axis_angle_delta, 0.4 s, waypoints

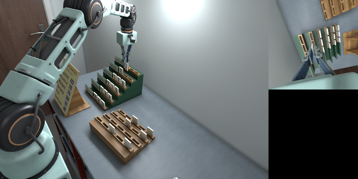R 599 326 1080, -1 0 -100, -100 -1 1, 5. Base. Camera 84 -370 1511, 52 62 -58, 78 -62 5

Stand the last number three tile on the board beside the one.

position: 0.0 0.0 -0.4; rotation: -0.82 0.54 -0.19 0.2; gripper: 0.0
base: 0.0 0.0 0.0
